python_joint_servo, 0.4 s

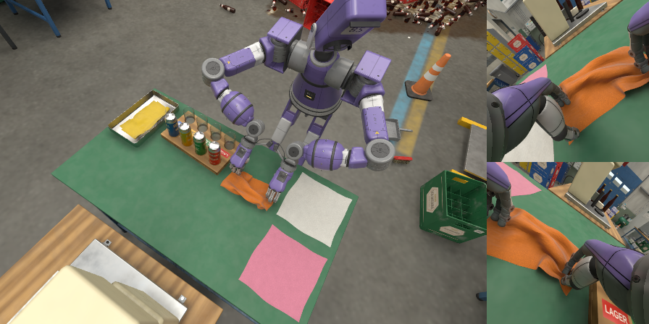R joints 107 37 -111 114 -146 72 -80, 501 -96 16, 2 0 -100, 99 -10 2, 0, tips 16 41 125, 21 57 124, 3 50 126, -13 47 122. L joints 106 36 -108 112 34 -71 95, 508 79 19, 1 0 -100, -100 -4 -1, 55, tips 15 -14 124, 21 -81 125, 4 -86 124, -13 -80 122. Torso joints 444. Base. Camera 1026 172 1035, -48 -23 -85, -53 85 6
right.servo_j([1.874, 0.651, -1.929, 1.994, -2.555, 1.265, -1.396])
right.gripper.move(0.000)
right.move_thumb(0.016, 0.041, 0.125)
right.move_index(0.021, 0.057, 0.124)
right.move_middle(0.003, 0.050, 0.126)
right.move_ring(-0.013, 0.047, 0.122)
left.servo_j([1.848, 0.622, -1.879, 1.956, 0.599, -1.245, 1.663])
left.gripper.move(0.055)
left.move_thumb(0.015, -0.014, 0.124)
left.move_index(0.021, -0.081, 0.125)
left.move_middle(0.004, -0.086, 0.124)
left.move_ring(-0.013, -0.080, 0.122)
torso.move(0.444)
base.move(0.000, 0.000, 0.000)

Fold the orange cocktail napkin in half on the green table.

right.servo_j([1.871, 0.650, -1.930, 1.991, -2.558, 1.261, -1.395])
right.move_thumb(0.017, 0.063, 0.115)
right.move_index(0.021, 0.049, 0.121)
right.move_middle(0.005, 0.040, 0.121)
right.move_ring(-0.012, 0.047, 0.122)
left.servo_j([1.843, 0.620, -1.879, 1.949, 0.595, -1.241, 1.663])
left.gripper.move(0.059)
left.move_thumb(0.015, -0.011, 0.124)
left.move_index(0.021, -0.084, 0.125)
left.move_middle(0.004, -0.085, 0.125)
left.move_ring(-0.013, -0.084, 0.121)
